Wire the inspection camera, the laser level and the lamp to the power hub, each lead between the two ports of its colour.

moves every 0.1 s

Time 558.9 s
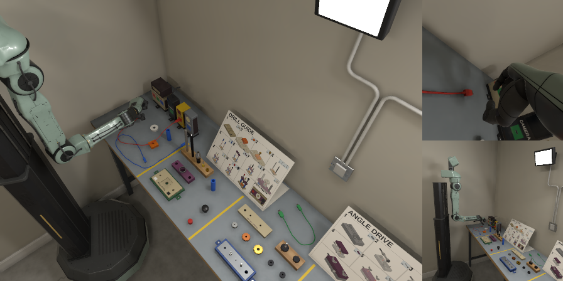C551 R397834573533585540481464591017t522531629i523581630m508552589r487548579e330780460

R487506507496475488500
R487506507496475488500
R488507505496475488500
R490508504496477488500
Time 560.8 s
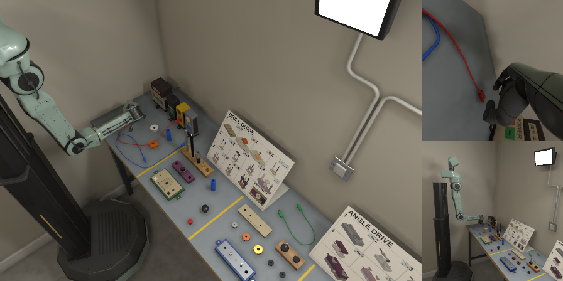C551 R389842577534577554419494559017t522531629i523581630m508552589r487548579e339779469

R497510496505506495500
R497513497505504497500
R499514498503502498500
R500511500
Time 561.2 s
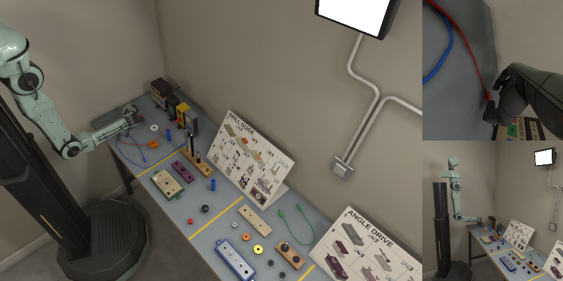C551 R388847576541572556423495564017t522531629i523581630m508552589r487548579e336779466

R500507501
R500505500
hold
R500502499
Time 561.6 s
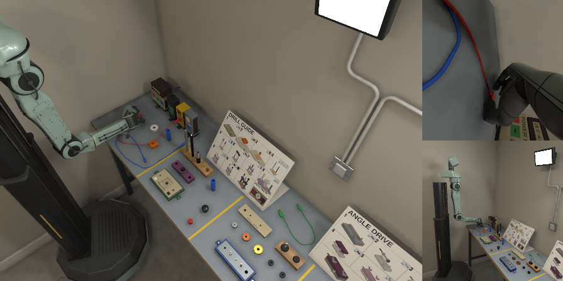C551 R388849576542572556423495564017t522531628i523581630m508552589r487548579e336779466

hold
hold
Rt501501500i500498500
Rt501504500i500495500
hold
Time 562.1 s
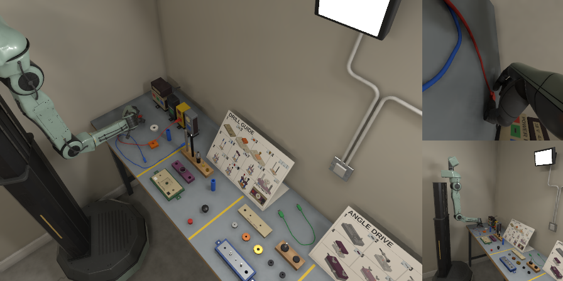C551 R388849576542572556423495564014t521532628i523579630m508552589r487548579e336779466

Ri501495500
Rt501502501i501495500
Rt501502501i501495500
Rt500503500i500495500
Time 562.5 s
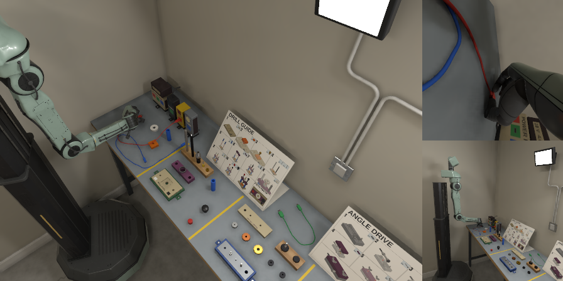C551 R388849576542572556423495564008t522536628i524573630m508552589r487548579e336779466

Ri500495500
Rt501503500i500498500
Rt501505498i501494497m500500499r500500499
Rt502513494i502487493m500500496r500500497
Rt503518490i504482489r500500496
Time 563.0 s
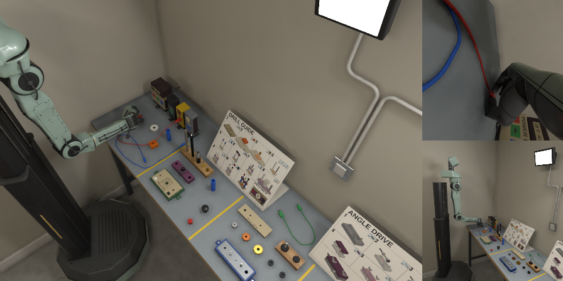C551 R388849576541572556423495564004t522539628i524571630m508553588r487548578e336779466

Rm500500496
Rt503519491i504481489m500500496r500500497
Rm500500496r500500497
Rm500500496r500500497
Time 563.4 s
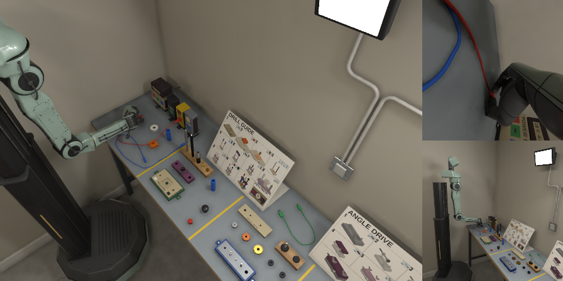C551 R388849576541572556423495564003t522539628i524571630m508553582r487548574e336779466

Ri504480489m500500496r500501497
R500501500
R500498500m500500497r500501497
R501495501500501500500
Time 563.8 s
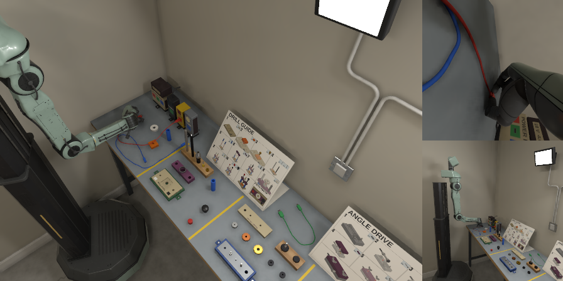C551 R388849576541572556423495564003t522539629i525570631m508553578r487549570e336779466

R502490505500501501500t502518491i503482489m500501498r500501498
R503485508499501502500t502514493i503486492m500501498r500501498
R505482513499502503500t501509496i501490495m500501498r500501498
R507481518499502504500t501508496i499491494r500502498
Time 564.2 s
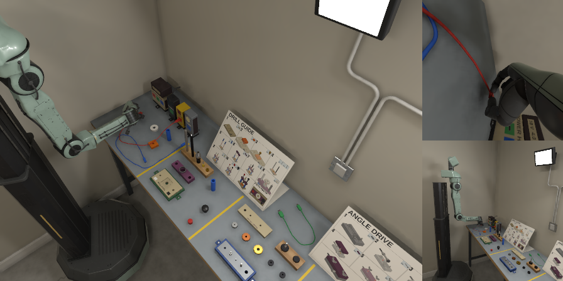C551 R389843579541573554425493566004t522539628i527570631m508554575r486551567e337779468

R510479523499503504500i499491495
R512477527499504503500r500501500
R511476528500505500500
R509475527500506497500
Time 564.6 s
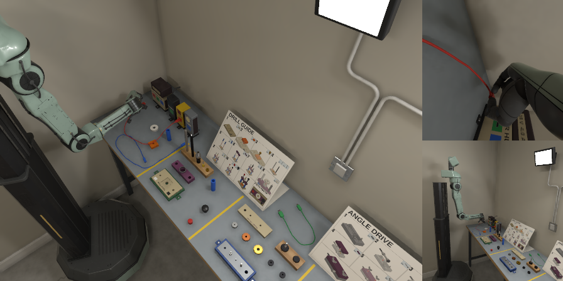C551 R394833590541576551429491570004t522538628i524570631m508554575r486552567e343778475

R507479523500506496500t502510496i502490495m500500501
R507484519501505496500t502509496i502491495
R507491514t502510496
R507496510500502499500t501509496
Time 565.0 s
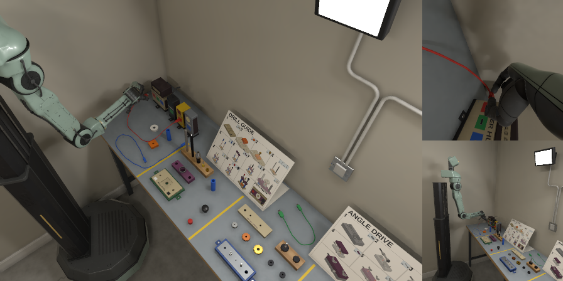C551 R398826599548573548434495575004t522538628i525570631m508554576r486552567e345777480

R504500505
R502501502
hold
R500500500
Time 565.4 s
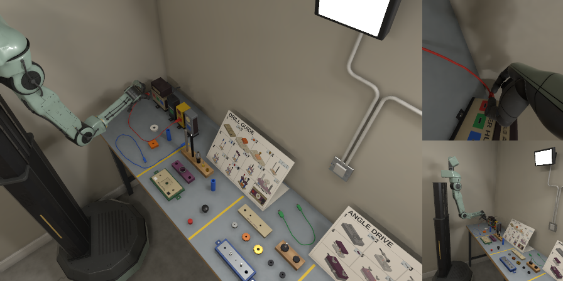C551 R399826600549573547435495576004t522538628i525570631m508554576r486552567e346777482

hold
hold
hold
R502506501501500500500
R503511502
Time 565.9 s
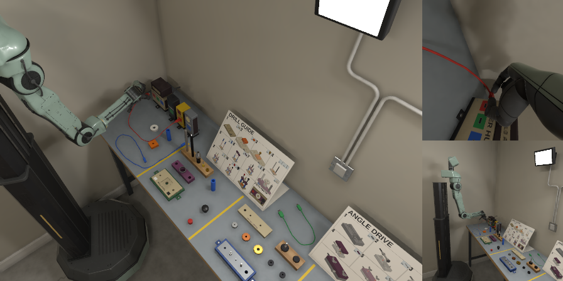C551 R399827601549573548435495576004t522538628i525570631m508554576r486552567e346777482

R503514503501499500500
R504514503
R503512502501500500500
R503508502
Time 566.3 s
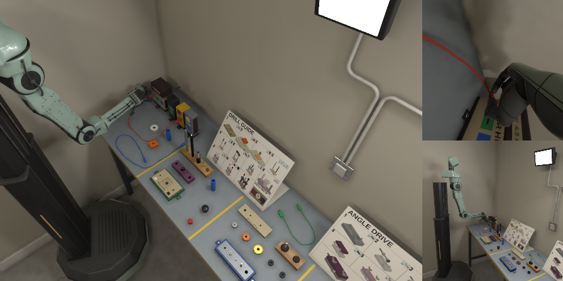C551 R401833602549572549434494575004t522538628i525570631m508554576r486552567e348776484

R504504503
R504501504
R504500503
R503501502
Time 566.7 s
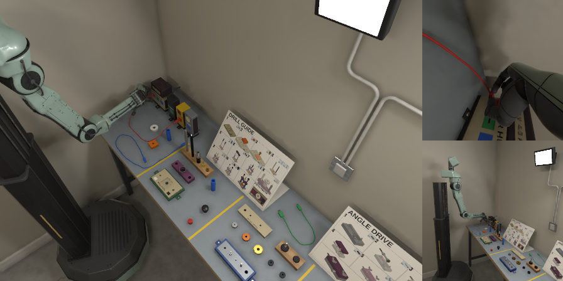C551 R403834603549572549434493575004t522538628i525570631m508554576r486552567e349775486

R502500502
R502499502
R502499502
R502500502
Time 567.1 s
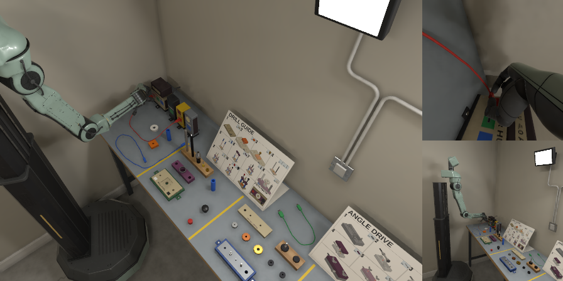C551 R404834604549572549434493575004t522538628i525570631m508554576r486552567e350775487

R502500501
R502500501
Rt502511496i501489494
Rt502513495i502488493
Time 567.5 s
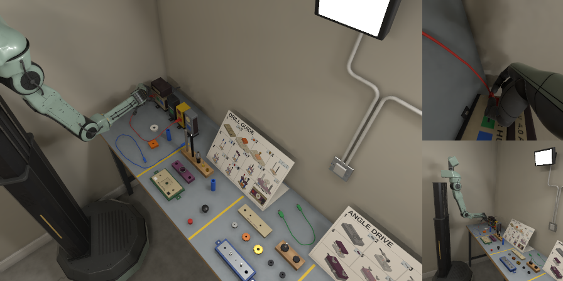C551 R404834605549572549434493575004t522538628i525570631m508554576r486552567e350775487

Rt502515493i502486491
Rt502517492i503484490
Rt502520490i503482488
R502500501500500499500i504482489
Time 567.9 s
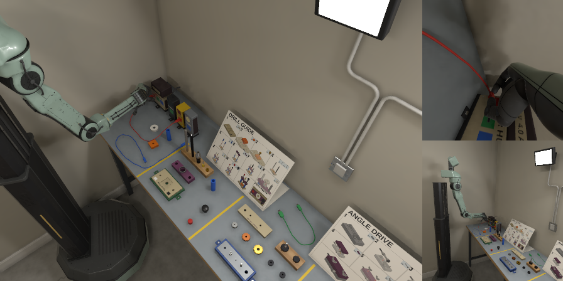C551 R404834605549572549434493575004t523538629i524570630m508554576r486552567e350775487

hold
R503500502
R503500502500500499500
R504500503499500499500
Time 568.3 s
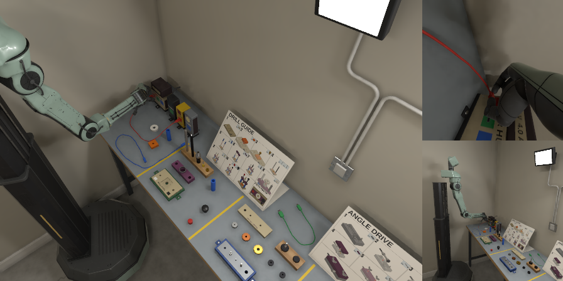C551 R404834605550572549434494575004t523538629i524570630m508554576r486552567e350775487

R504500504499500499500
R505500504499500499500
R506500505
R507500506
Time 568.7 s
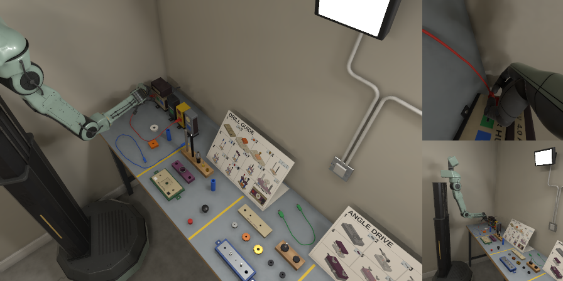C551 R404834605550572548434496575005t524538629i524570630m508554576r486552567e351774488

R508500506500501499500
hold
hold
R507500505
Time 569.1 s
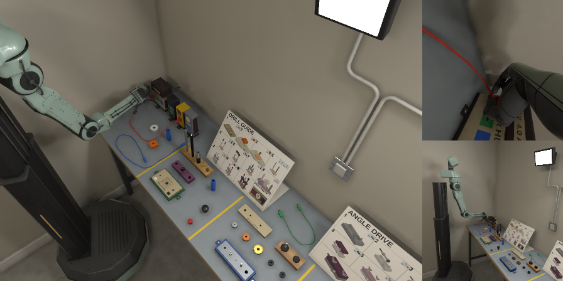C551 R405834605551572547434497575004t525538628i524570630m508554576r486552567e351774489

R507500505500499500500
R508500504500497500500
R508500504501496500500
R508500504501496500500t499520490
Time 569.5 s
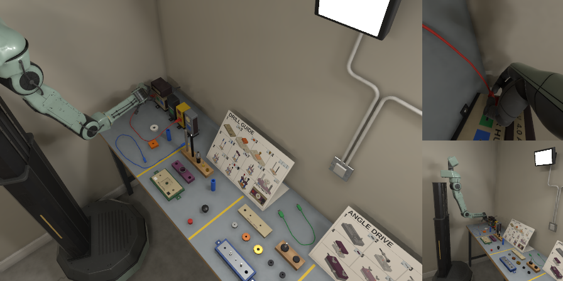C551 R405834605549572549431497572005t525538628i524570630m508554576r486552567e352774489

hold
R507501505500501500500
R506501506500505500500
R506501507500507500500
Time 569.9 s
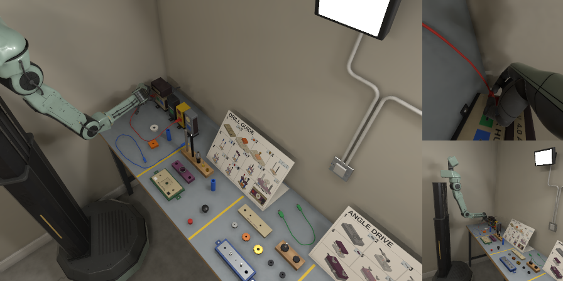C551 R405834605549572549432497573005t525538628i524570630m508554576r486552567e352774489

R506500507500508500500
R506500507501507500500
R506500506501504500500
R506500505501500500500
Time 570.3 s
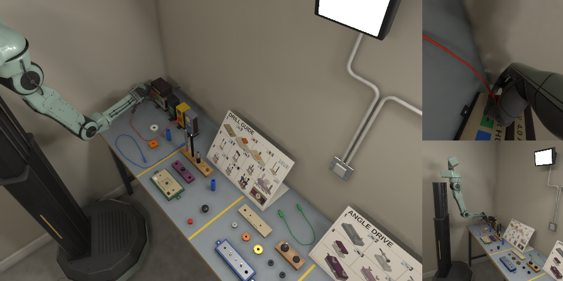C551 R405835606553572544439497579005t524538628i524570630m508554576r486552567e350775489

R507500504501497500500
R507500504500496500500
R507500504500496499500
hold
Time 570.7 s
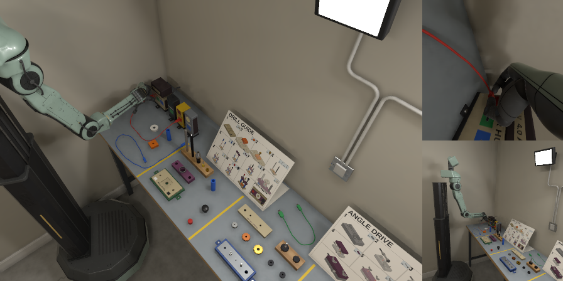C551 R405835606551572547435497576005t524538628i524570630m508554576r486552567e351774489

hold
R508500505501500500500
R508500506
R509500506501500499500
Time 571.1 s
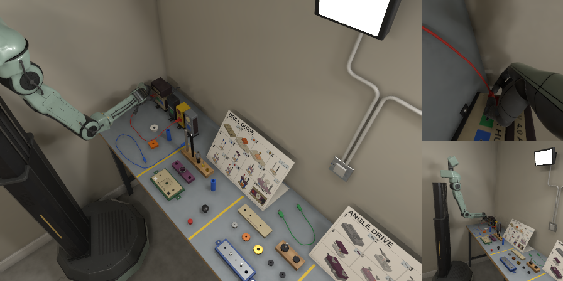C551 R405835606551572548434497575005t525538628i524570630m508554576r486552567e351774489

R509500507502500498500
hold
R508500506501500499500
hold
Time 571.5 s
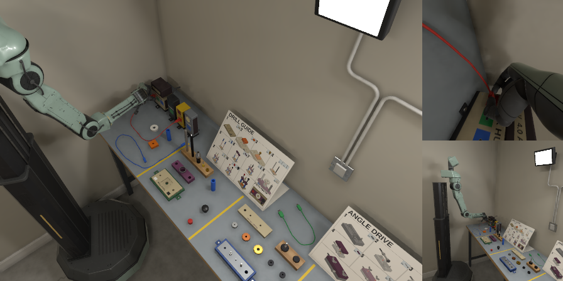C551 R406835606552570549434497575005t524538628i524570630m508554576r486552567e351774489

hold
R505499504
R503499502
R501500500
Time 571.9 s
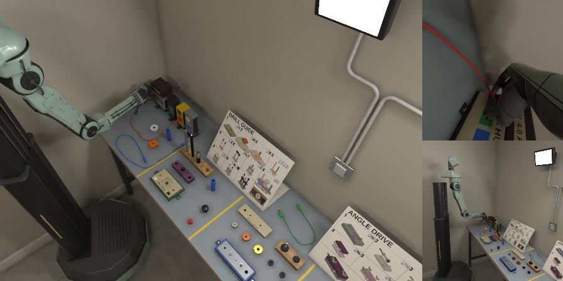C551 R406835606552570549434497575004t524538628i524570630m508554576r486552567e351774489

R500500499
R500500499
R500500499
Rt500516492i503484491
Rt500512495i503488494m500501498r500500499
Rt500507497i502493496m500500499
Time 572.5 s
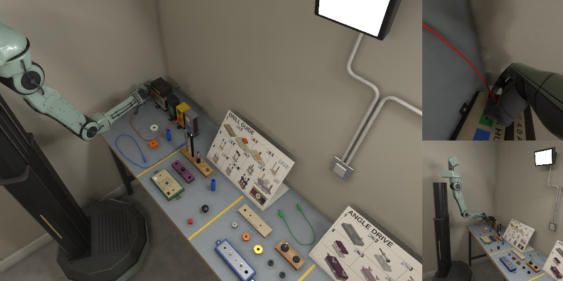C551 R406834606553569549434497575004t524538629i525570631m508554575r486552566e351775488

Rt500502499i500497499r500501500
Rt500499500i499500500m500499501r500500501
Ri499501500m500500501
R500500500t500499500
Rt500499500i500501500
Rt500496500i499503499
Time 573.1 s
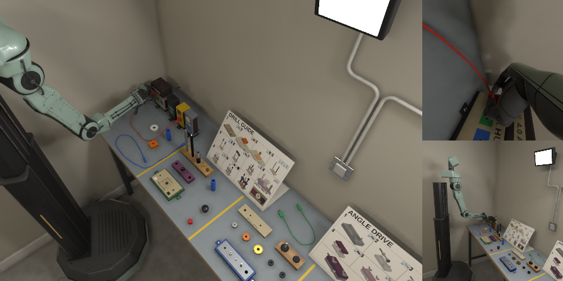C551 R406835606553569549434497575007t524537629i524572631m508554575r486552567e351775488

Rt500493500i499509499m500499504r500498503
Rt499495500m500498508r500498506
Rt499499500i500504500m500498509r500499507
Rt499502500m500500507r500499507
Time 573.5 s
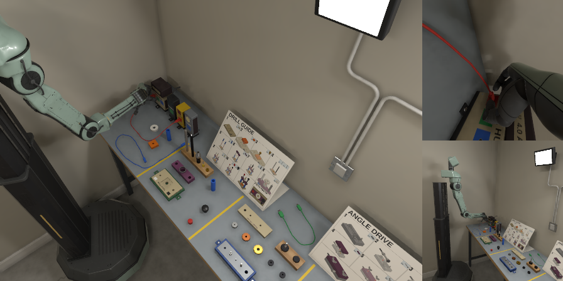C551 R406835606553569549434497575016t523531629i523580630m508552583r487550573e351775488

R500499500i500499500m500500506r500499506
Rr500498505
R499496498501501501500
R498493496501502502500
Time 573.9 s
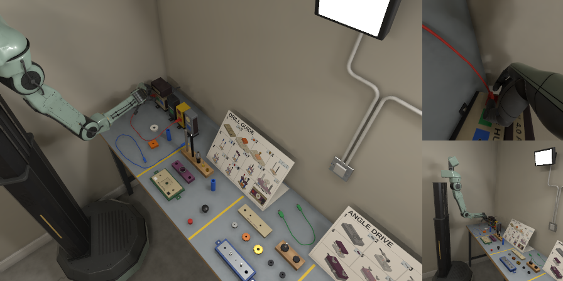C551 R406834606552569549434496575014t523533629i523579630m508552589r487548579e350775488

R499489493501503504500
R500485490502504506500
R501483484502505508500
R503480480502505509500
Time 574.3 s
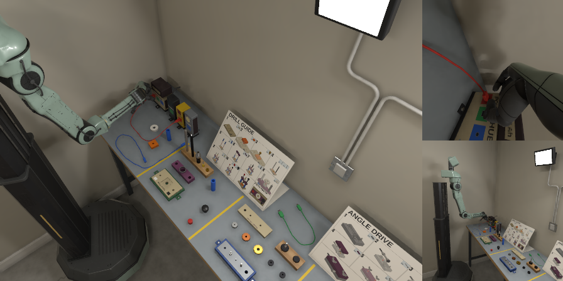C551 R405828601549573548440489579013t523533629i523579630m508552589r487548580e348776483

R507476476502506510500
R509474472502507511500
R513471468502508512500
R516468465502508512500
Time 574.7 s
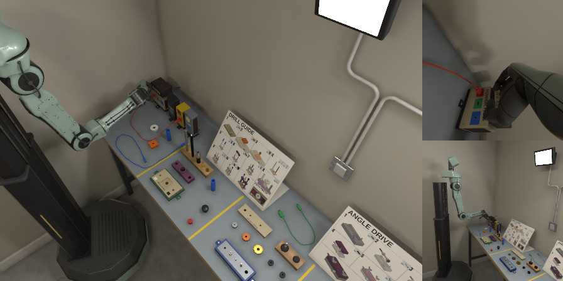C551 R409816588541579546451477584013t523533629i523579630m508552589r487548580e345778475

R519466462502509512500
R521464460502510511500
R522464460502511509500
R522464461503511507500
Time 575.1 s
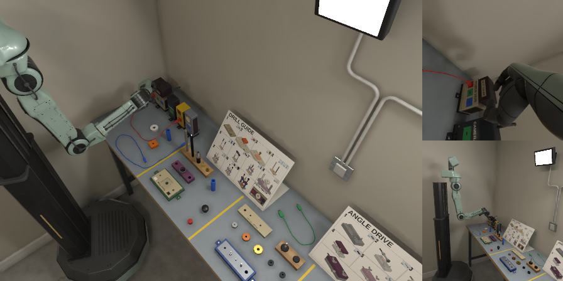C551 R417801571535583544468466589013t523533629i523579630m508552589r487548580e343779470

R522464462503511506500
R521465463503511504500
R518468467503511503500
R515472471503510502500
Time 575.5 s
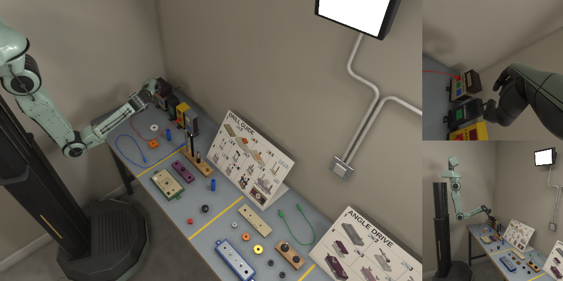C551 R425785555536583543486459590013t523533629i523579630m508552589r487548580e342779467

R512477476502508502500
R509481481502506502500
R507487487501505501500
R505491491501504501500
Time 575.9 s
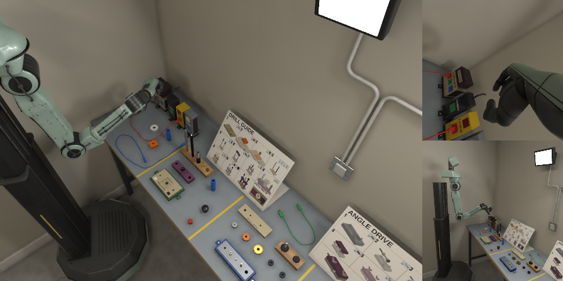C551 R429777546538582542496456590013t523533629i523579630m508552589r487548580e342779466

hold
hold
R500500500
hold
hold
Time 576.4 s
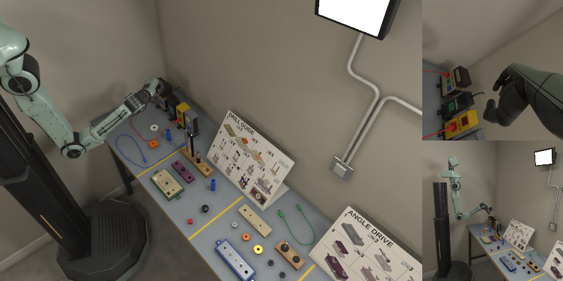C551 R430776545538582542498456590013t523533629i523579630m508552589r487548580e342779466

B500500497
B501500492
B502500486
B503500480
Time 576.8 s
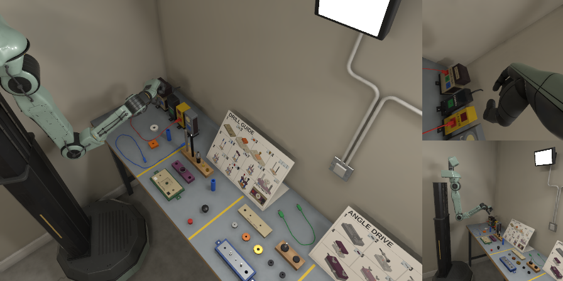C551 R433776541540582541500456590013t523533629i523579630m508552589r487548580e342779465

R501500499 B504500474
B504500469
B505500464
B506500459
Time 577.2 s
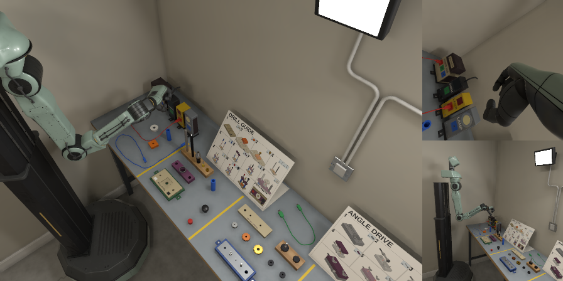C551 R443776529543582537509456589013t523533629i523579630m508552589r487548580e345779463

B507500454
B507500450
R501500499 B507500446
B508500442
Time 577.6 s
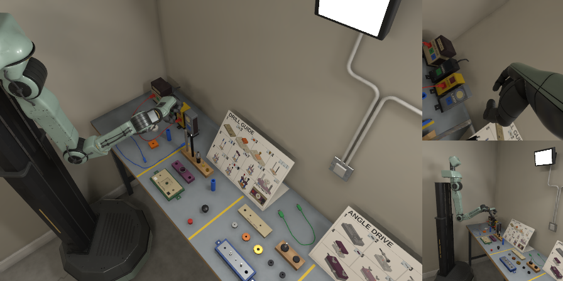C551 R456776508549582529523456587013t523533629i523579630m508552589r487548580e348779458

R500500500500501500500 B509499440
R500500500 B509499437
B509499435
B509499434
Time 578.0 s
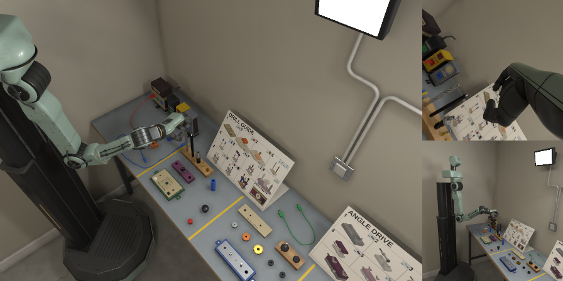C551 R467776480553582519540456580013t523533629i523579630m508552589r487548580e352779452

B510499432
B510499431
B510499431
B509499432
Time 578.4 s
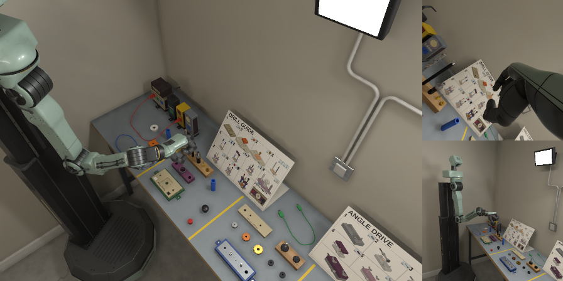C551 R472776447556582507556456570013t523533629i523579630m508552589r487548580e354779445

B509499433
B509499434
B509499435
B509499437
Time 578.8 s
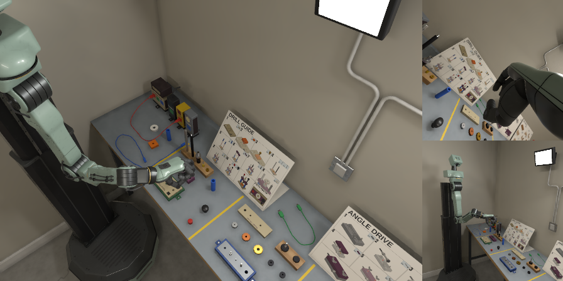C551 R471776415556582496569456557013t523533629i523579630m508552589r487548580e354779437

B509499440
B508499444
B507499447
B507499451
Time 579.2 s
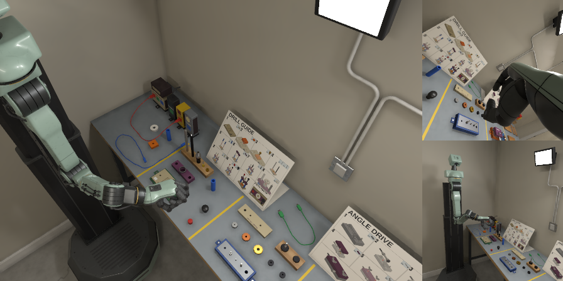C551 R465776389555582486578456544013t523533629i523579630m508552589r487548580e354779431

B506499455
B505499460
B505499464
R500500501 B504499469
